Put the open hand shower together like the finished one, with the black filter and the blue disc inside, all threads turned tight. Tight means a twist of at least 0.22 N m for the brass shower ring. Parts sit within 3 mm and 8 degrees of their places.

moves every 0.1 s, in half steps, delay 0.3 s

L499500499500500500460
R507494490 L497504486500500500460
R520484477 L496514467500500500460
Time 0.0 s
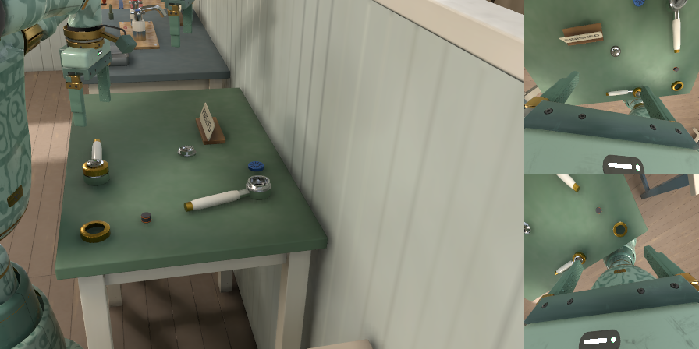C530 R428611491501600500489500401110e413548420 L457600581500600500489499401110e405570623

R540480458 L493526442500500500460
R559484441 L490536419500500500466
R568492432 L489542407
R569498428 L489544404
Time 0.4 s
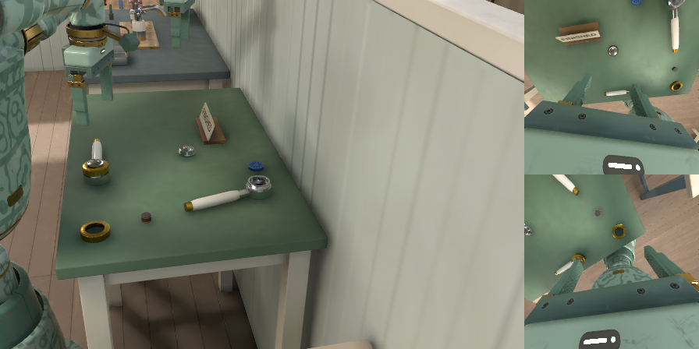C530 R431609488501600500489500401110e413549418 L457602576500600500489500401056e406570622

R569500428500500500500 L487546405
R569502431 L487546405
R567504434500500500500 L489546407
R562508435 L489548407
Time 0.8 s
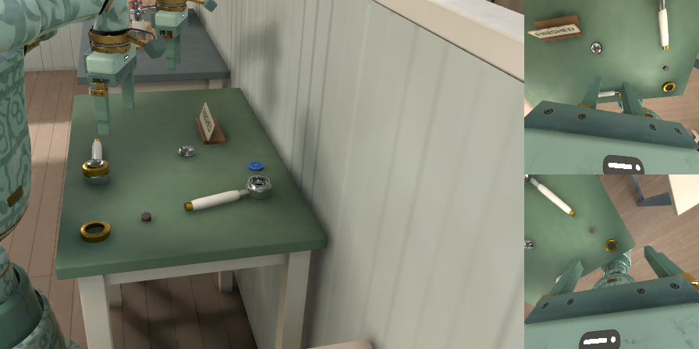C530 R445608474500600500489500401110e412552410 L455611557499600500489500401036e413569616

R548512449 L489550407
R533516468 L489552407
R516512484 L489552409
R506506494 L489556412
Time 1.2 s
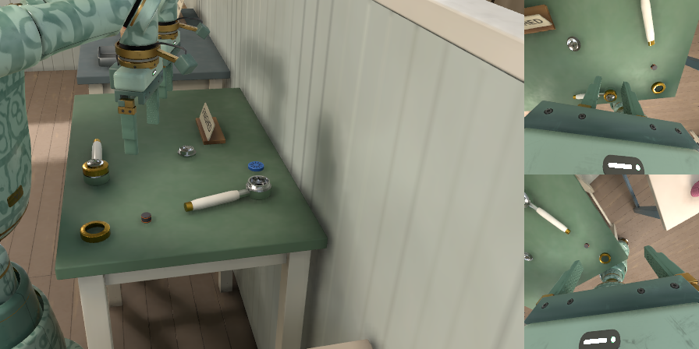C530 R460609459500600500489500401110e412559403 L452622536499600500489500401036e426570602

L489558412499500499500e542532427
L490562414
L490566417
L490570422
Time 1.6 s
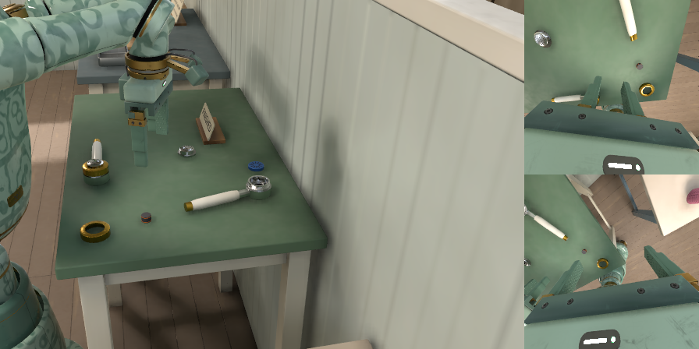C530 R462611457500600500489500401110e413561403 L450632519499600500489500401036e434572591

L492574432
L494578446
L497568466
L499552484
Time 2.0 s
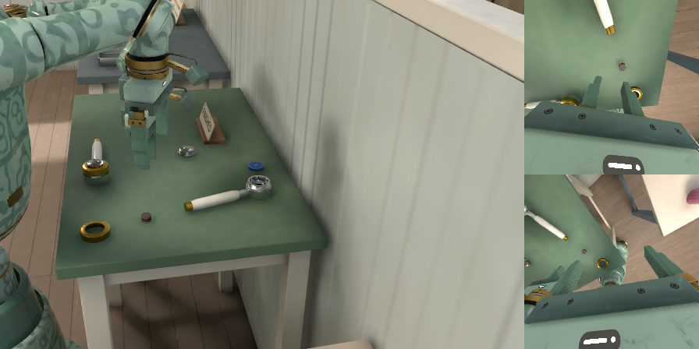C530 R462611457500600500489500401110e413561403 L448648501499600501489500401036e442582572

L499530496
hold
hold
hold
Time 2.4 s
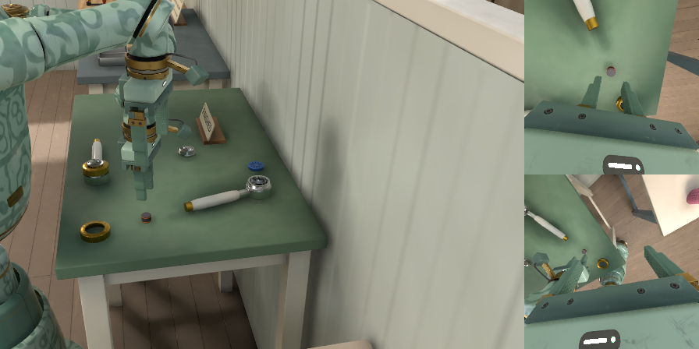C530 R462611457500600500489500401110e413561403 L448659496499600500489500401036e443589567

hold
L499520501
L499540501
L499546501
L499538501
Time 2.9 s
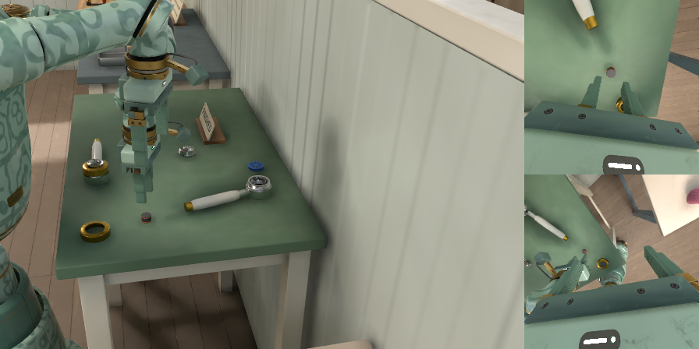C530 R462611457500600500489500401110e413561403 L448660496500600500489500401036e443590567

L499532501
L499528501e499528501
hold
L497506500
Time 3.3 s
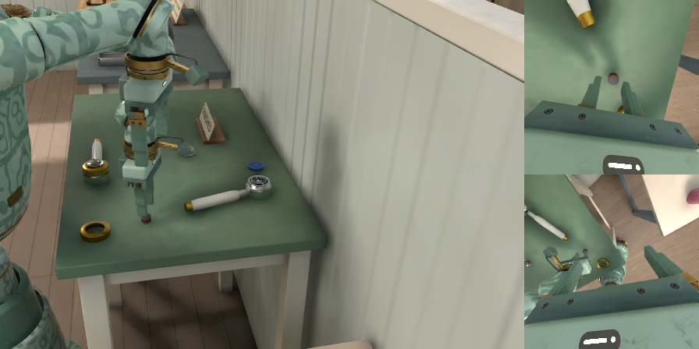C530 R462611457500600500489500401110e413561403 L447670497500600500489500401036e443596566

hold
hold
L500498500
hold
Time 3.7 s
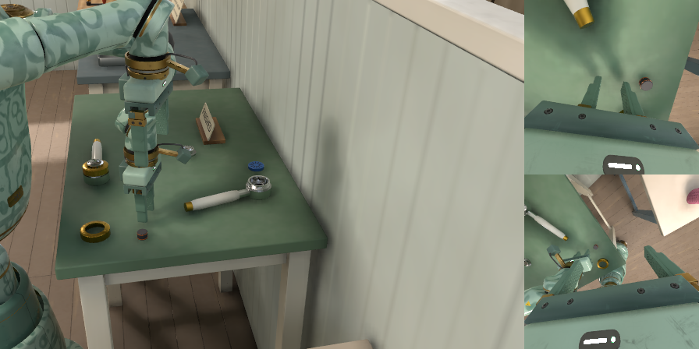C530 R462611457500600500489500401110e413561403 L447672497500600500490500401036e443599566

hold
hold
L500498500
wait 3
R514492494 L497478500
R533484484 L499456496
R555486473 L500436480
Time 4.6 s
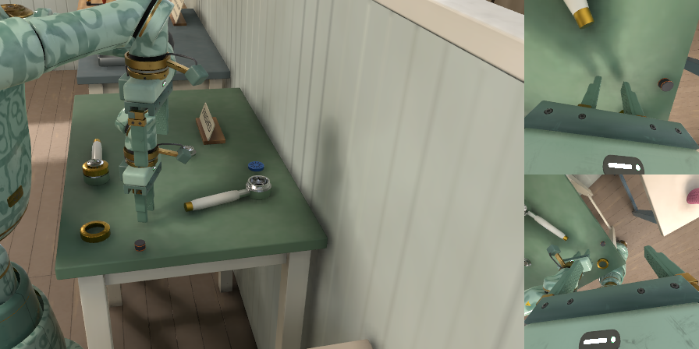C530 R462611457500600500489500401110e413561403 L448672497500600500490500401036e443599566

R571494466 L500432460
R575500465 L503448438
R565506469 L503472421
R548510477 L503492418
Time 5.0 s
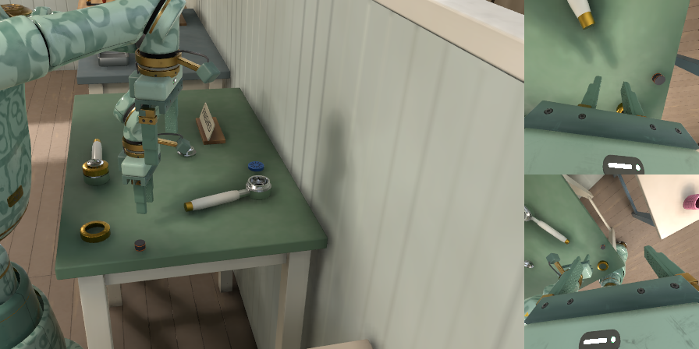C530 R470609454500600500489500401110e416562407 L447662494500600500489500401036e443591563

R528512486 L501502425
R513508493 L500510446
L500512466
L500510486
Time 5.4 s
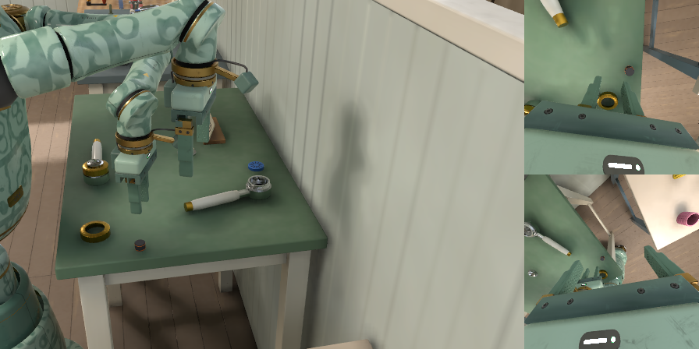C530 R482610448499600500489500401110e419565411 L448657480500600500490500401036e443589551

hold
hold
hold
hold
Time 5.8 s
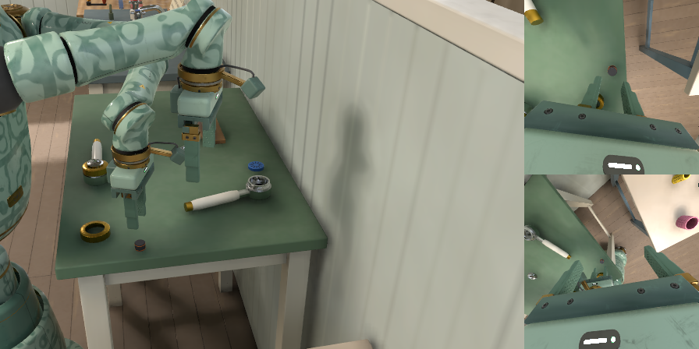C530 R483611447500600500489500401110e420567412 L449659472500600500489500401036e442591543

hold
hold
R499498501
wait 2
R499498501 L501522499
L503542497
L501548499
L500540500
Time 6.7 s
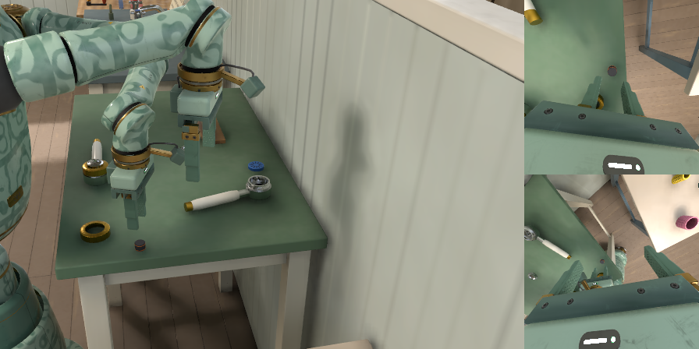C530 R483611447500600500489500401110e420566412 L449660472500600500489500401036e442591543

L500534500
L500528500
hold
L497504500
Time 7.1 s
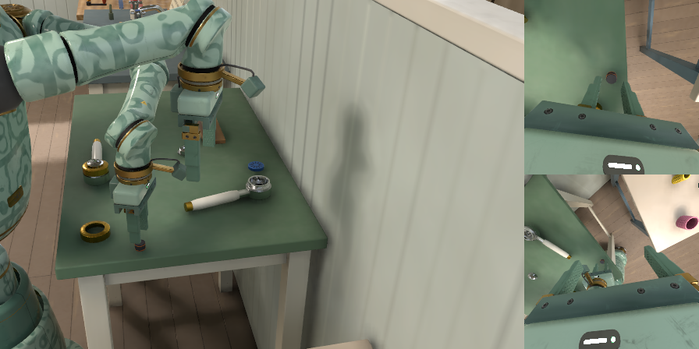C530 R483611448500600500489500401110e420566412 L449668472500600500490500401036e442597542

hold
hold
L500500500
hold
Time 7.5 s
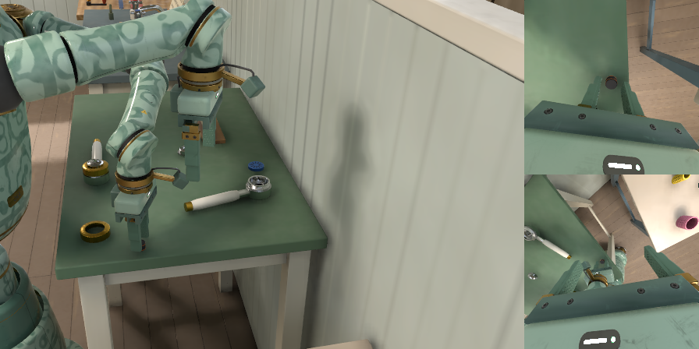C530 R483611448500600500489500401110e420566412 L449672472500600500490500401036e441600541

L500498500500500500480
hold
hold
L499500501500500500493
L499496501
